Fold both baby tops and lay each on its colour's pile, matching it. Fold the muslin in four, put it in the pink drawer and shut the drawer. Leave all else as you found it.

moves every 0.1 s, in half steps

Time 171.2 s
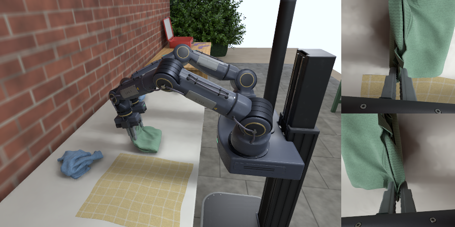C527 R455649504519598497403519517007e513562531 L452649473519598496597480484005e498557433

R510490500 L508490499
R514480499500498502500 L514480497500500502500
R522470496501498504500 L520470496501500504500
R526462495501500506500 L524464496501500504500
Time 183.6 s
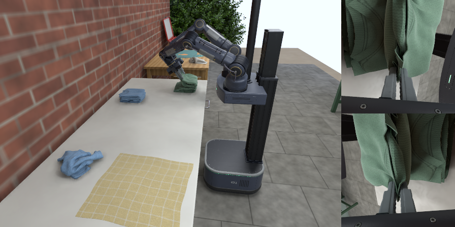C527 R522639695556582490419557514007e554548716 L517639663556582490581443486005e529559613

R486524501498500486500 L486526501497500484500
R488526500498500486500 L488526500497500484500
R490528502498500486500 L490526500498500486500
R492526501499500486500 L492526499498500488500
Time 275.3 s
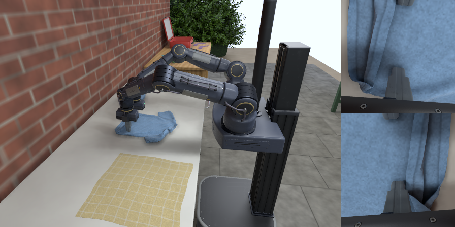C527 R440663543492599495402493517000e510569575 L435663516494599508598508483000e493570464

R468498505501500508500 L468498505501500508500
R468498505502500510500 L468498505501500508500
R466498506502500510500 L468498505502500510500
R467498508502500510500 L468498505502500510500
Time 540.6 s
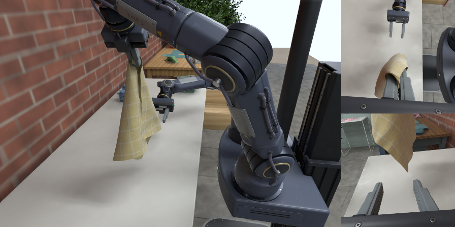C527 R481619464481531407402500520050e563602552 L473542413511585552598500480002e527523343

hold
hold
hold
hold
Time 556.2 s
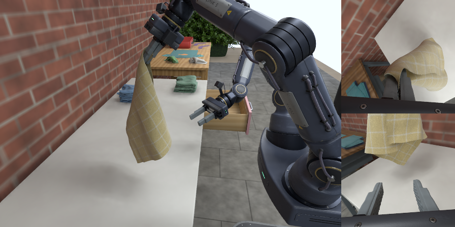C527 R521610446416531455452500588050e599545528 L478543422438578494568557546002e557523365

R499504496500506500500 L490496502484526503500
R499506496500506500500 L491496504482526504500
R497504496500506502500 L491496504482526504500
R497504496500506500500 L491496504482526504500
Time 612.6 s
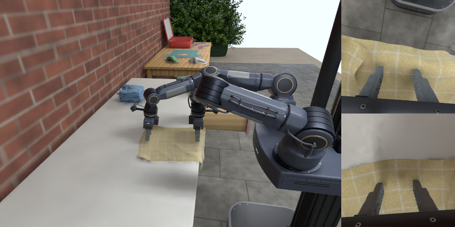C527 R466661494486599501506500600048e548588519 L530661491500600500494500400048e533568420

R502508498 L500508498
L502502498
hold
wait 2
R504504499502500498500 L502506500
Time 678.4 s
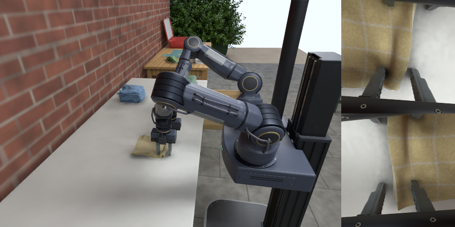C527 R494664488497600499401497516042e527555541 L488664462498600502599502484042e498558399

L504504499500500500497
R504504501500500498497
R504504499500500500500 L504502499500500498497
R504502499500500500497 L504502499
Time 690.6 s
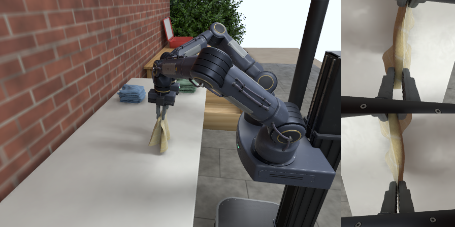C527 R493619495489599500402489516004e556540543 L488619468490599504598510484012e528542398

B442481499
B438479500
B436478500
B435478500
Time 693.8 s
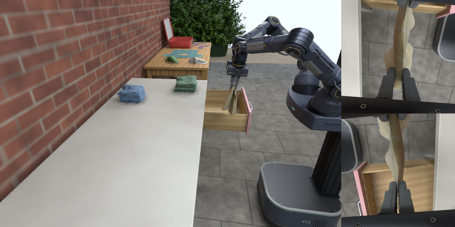C527 R594618587489599500402489516003e659541631 L589618560490599504598511484012e630542487

B502428501
B502428501
B502428501
B502432500
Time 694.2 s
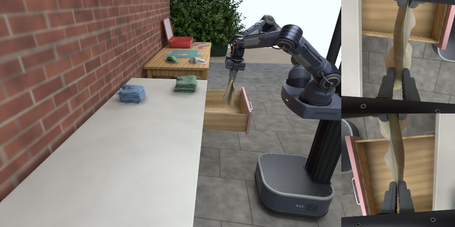C527 R599618617489599500402489516003e664541662 L594618591490599503598511484012e636542517

B502435500
B502437500
B502443501
B502448501
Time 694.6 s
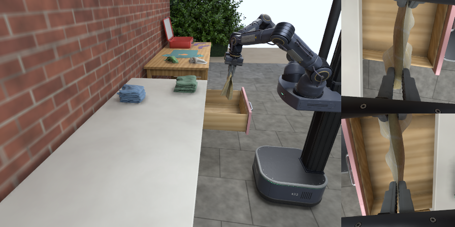C527 R603618642489599500402489516003e668541688 L598618616490599503598511484012e640542543

B501452500
B501458500
B501465500
B501472500
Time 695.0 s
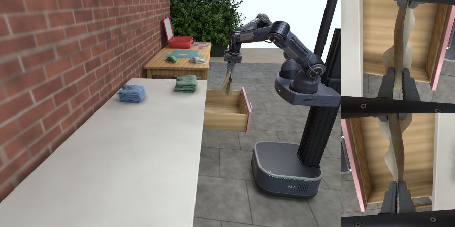C527 R606618658489599500402489516003e671541706 L601618631490599503598511484012e643542561

B500479500
B500485501
hold
hold
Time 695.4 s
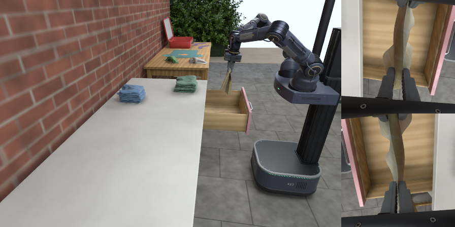C527 R607618664489599500402489516003e672541712 L602618637490599503598511484012e644542568

hold
hold
hold
hold
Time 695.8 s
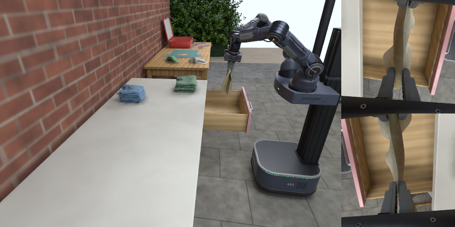C527 R606618664489599500402489516003e672541712 L601618637490599503598511484012e644542567

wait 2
R496506501500500502500 L498506500500500502500
R490512500501500504500 L492512500501500504500
R486520501501500504500 L484520501501500504500
R482526501501500506500 L480526502501500506500
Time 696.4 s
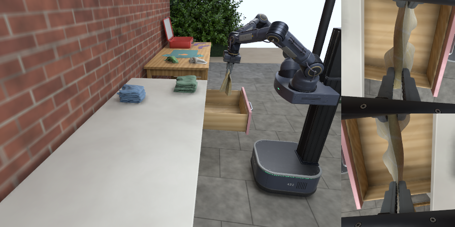C527 R605620664488599500402488516004e670542712 L600620637488599504598512484012e643543568

R480528502502500508500 L480528502502500508500
R480528502502500508500 L480528502502500508500
R480528502502500508500 L480528502501500506500
R480528502501500506500 L480528502502500508500
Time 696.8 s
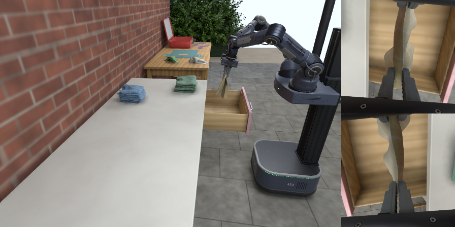C527 R600628664482598501403482516003e667545711 L595628637484599505597517484012e641546569

R480528502501500506500 L480526502502500508500
R480528502502500508500 L480526502501500506500
R480528502502500508500 L480528502501500506500
R482530501502500508500 L482530501502500508500
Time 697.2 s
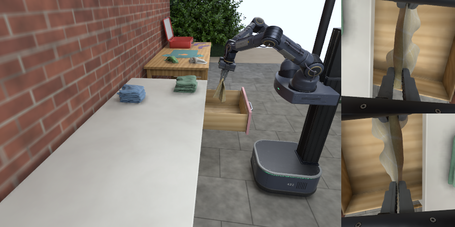C527 R595633664478598502404478515003e664548710 L591633638480598505597521485012e639549570

R482528503502500508500 L482528501502500508500
R482528503502500508500 L482526503502500508500
R480528504501500506500 L482528503502500508500
R480528504501500506500 L482530501500500508500e485524507
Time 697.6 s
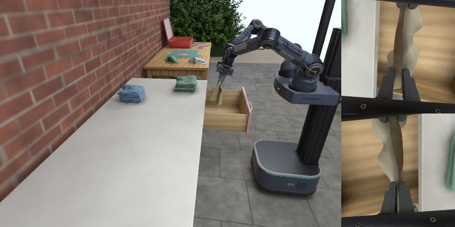C527 R590640665473596503405473515003e662551708 L586640638474596506595527485012e637552572

R482528503502500508500 L482528503502500508500e487524507
R482530503502500510500 L482530503502500508500
R484530503502500510500 L482528503502500508500
R482528503502500510500 L482528503502500508500
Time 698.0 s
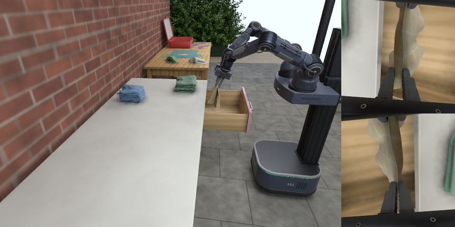C527 R586647666468595504407468515003e659554707 L581647639469595507593532485012e634556574

R482528501502500510500e485522497 L482528501502500510500
R482530503502500510500 L482530501502500510500
R482530503500500510500 L482530503502500510500
R482528503500500510500 L482530503502500510500
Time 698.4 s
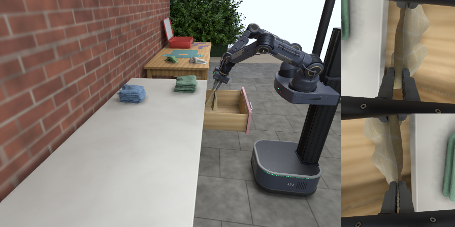C527 R582654666462592504409462515003e656558706 L577654640462592508591538485012e633559576

R482528503502500510500 L484528503502500510500
R484530503502500510500 L484528501502500510500
R484528503502500510500 L484530501502500508500
R484528503502500510500 L484530503502500508500
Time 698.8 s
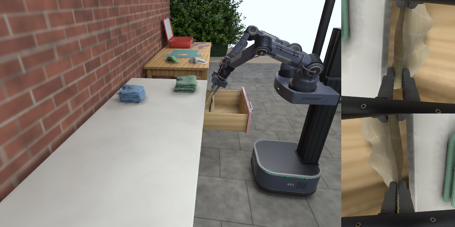C527 R578660667456590505411456514003e654562704 L574660640457590509589544486012e631563579

R486526503502500508500 L486526503502500508500e490526512
R488522502501500506500 L488520502502500508500e493520507
R492518502501500506500 L492518502501500506500e493520507
R494512501 L494512501501500504500
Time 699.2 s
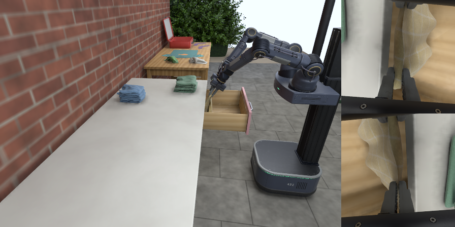C527 R575665667451587506414451514003e652565702 L570666641452587510586549486012e630567581

hold
R500500500500500502500
hold
hold
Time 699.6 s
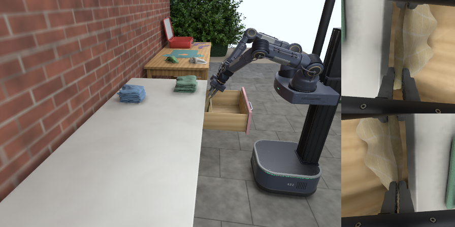C527 R574667668450587506414450514003e652566701 L570666641452587510586550486012e629567581

hold
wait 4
R504502499 L504504499
R506508499500502500500 L506510499498498500500
R508516500500502498500 L508516498
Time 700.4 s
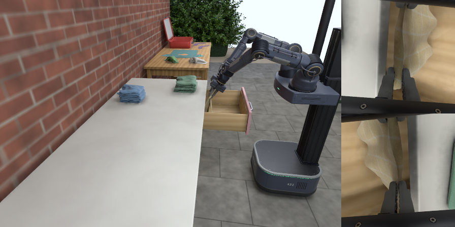C527 R575668667451587506414450514003e652566701 L570668641451587509586549486012e629568582

R510518500 L510518498
R512518500500500498500 L514518497500500498500
R516518497499500496500 L516516497499500496500
R520516498 L520516496499500496500
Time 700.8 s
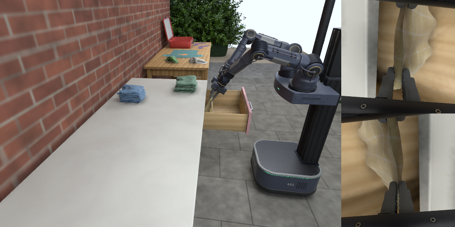C527 R578672667453588506413453515003e651568701 L573672640453588509587548486012e629569583

R522514498500500498500 L522514496499500496500
R522510496501500496500 L522512496
R524510495 L522512496499500496500
R524512495499500496500 L524512495499500496500
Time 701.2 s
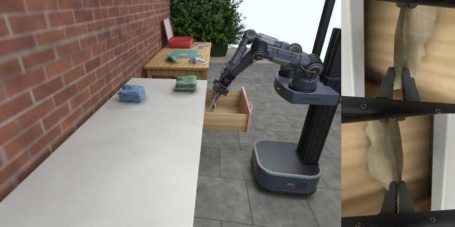C527 R582675666455589506412455514003e651568700 L577675640455589508588545486012e629570583

R522512498 L524512495499500496500
R522512498499500496500e500510508 L522512496499500496500
R522512496499500494500 L522514496499500494500
R522514496499500494500 L522514496499500494500
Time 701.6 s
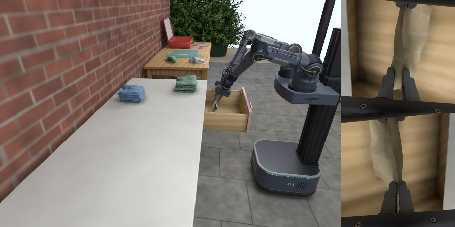C527 R586678666458591505411458515003e651569701 L581678639458590508589543485012e629570583

R522516498499500494500 L522514496499500494500
R522516498499500494500 L522514496499500494500
R522514498499500494500 L522514496499500494500
R522514496499500494500 L522514496499500494500
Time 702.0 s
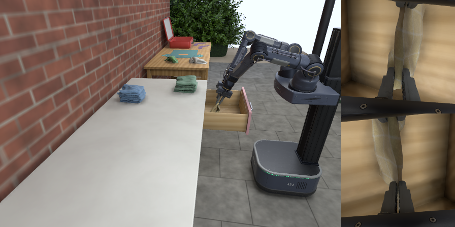C527 R591681665462593504409462515003e650570702 L586682638463592507591538485012e628571583

R522516496499500494500 L522516496499498494500
R520516496501500494500 L520516496499498494500
R520514498501500494500 L520516496499500494500
R518512497499500494500 L520514496499500494500e495518495
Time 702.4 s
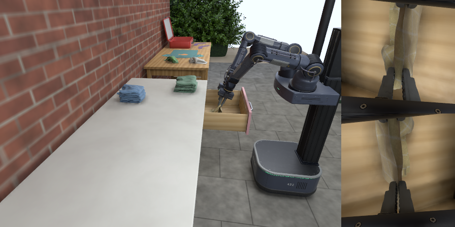C527 R594685664466594504407466515003e650572701 L589685638466594506593534485012e628573583

R518512497 L516512497499500494500
R514510497500500498500 L512508498
R510506498500500498500 L508504500
L506502499
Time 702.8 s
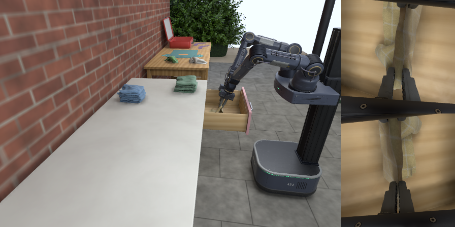C527 R597687664469595503406469515003e650573702 L592687637469595506594532485012e627575582

L504500499
hold
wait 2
R504500499500500498500 L504498499500500498500
R510502500499500496500 L510500498499500496500
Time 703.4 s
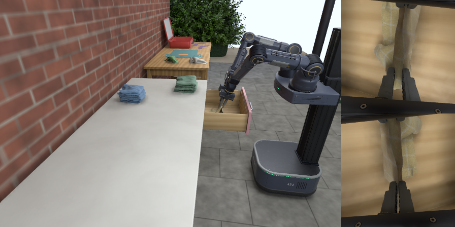C527 R597687664469595503406469516003e650573702 L592687637469595506594531485012e627575582

R514504499499500496500 L512504498499500496500
R514504499499500496500 L514504499501500496500
R512504498499500496500 L514504497501500494500
R512504498499500496500 L514504497499500494500
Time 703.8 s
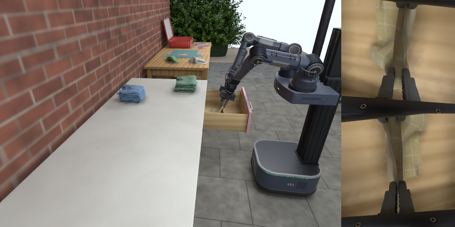C527 R599688664472596502405472516003e650574702 L595688637473596506595528485012e627576581

R514504499499500496500 L514504497499500496500
R514506499501500496500 L512504498499500496500
R512506498501500496500 L512504498499500494500
R512506498499500494500 L512506498499500494500
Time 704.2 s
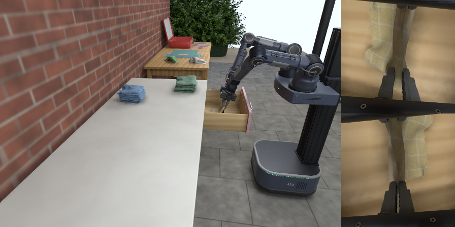C527 R602690663476597503404476516003e649574702 L597690637477597505596523485012e627577581

R512504500 L512504498499500496500
R512504500499500496500 L512504498499500496500
R512504498499500496500 L514504497499500496500
R512506498499500494500 L514506497499500494500
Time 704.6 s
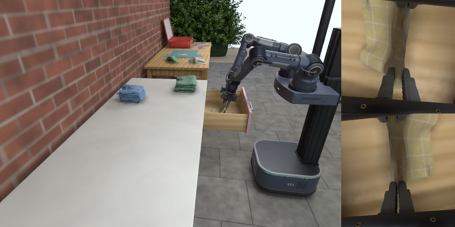C527 R604691663479598501403479516003e649575703 L600691636480598505597520484012e627577581

R512506498 L512506498
R512506498499500496500 L510506498501500496500
R514506497499500496500 L512506500501500496500
R512508498499500496500 L512506500499500494500
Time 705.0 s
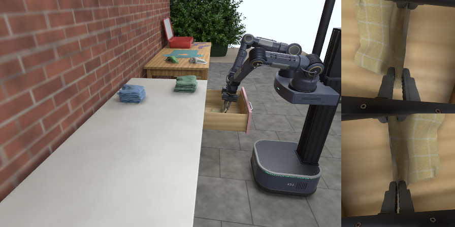C527 R606692662482598501403482516003e649577704 L601693636483598505597517484012e626579580

R512508500501500496500 L512506498
R510506500501500496500 L510506498499500496500
R510506498499500496500 L510506498
R510508498 L510506498500500498500
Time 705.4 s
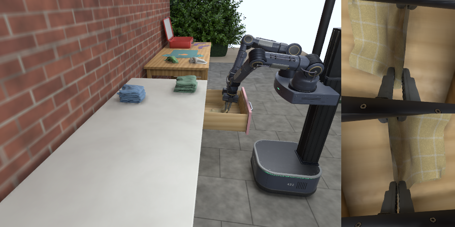C527 R608695662485599501402485516003e649578704 L604694636486599504598514484012e626580580

R510508498500500498500 L510508498500500498500
R510506498499500496500 L510508498499500496500
R510508500 L510508498
R510508500499500496500 L510508498500500498500
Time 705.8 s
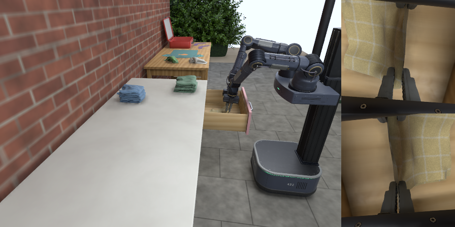C527 R610697662487599500402488516003e649580704 L605696635488599504598512484012e626582580

R510508498 L510508498499500496500
R510508498500500498500 L510508498
R510508498500500498500 L508508498499500496500
R510508498499500496500e499518506 L508508498
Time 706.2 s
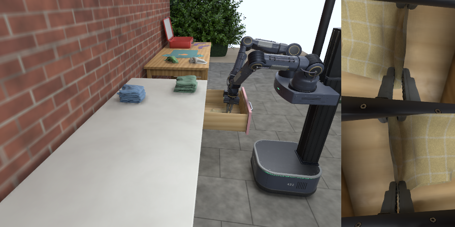C527 R612698662489599500402490516003e648581704 L607698635491600503598509484012e626583580

R508508498 L508508498500500498500
R508510500500500498500 L510508498500500498500
R508508500500500498500 L510508498
R506508499499500496500 L508508498500498498500
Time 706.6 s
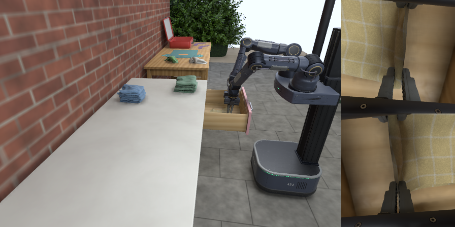C527 R613701661492600499402492516003e648584705 L608701635492600503598508484012e626585580

R506508499 L506510499500500498500
R508510498 L506510499500500498500
R508510498500500498500 L506508499500500498500
R506510499 L506508499500500498500
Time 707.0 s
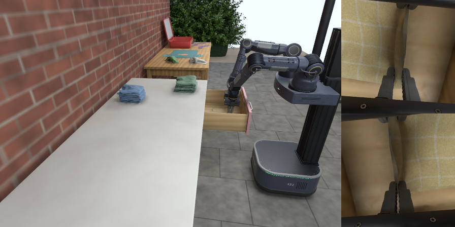C527 R614703661493600499401494516003e648586705 L609703635494600503599506484012e625587581

R506510501 L506510499500500498500
R506508501502500498500 L506510499
R506506499 L506508499500500498500
R504504499
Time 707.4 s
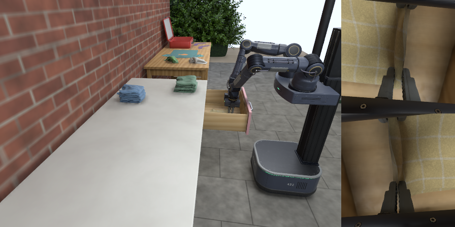C527 R615705661495600499401495516003e648587704 L610705635495600503599505484012e625589581

hold
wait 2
R502500500 L502500500
R504502499 L504502499
R506504499 L506504499500500502500e499510496
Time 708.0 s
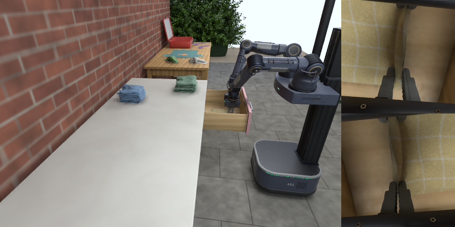C527 R615705661495600500401495516003e648588704 L610705635496600503599505484012e625589581

R508504498 L508504498e499510496
R508504498498500502500 L509506496500500502500e500506498
R510504498 L509506496e500500502
R508504498 L508504498500500502500
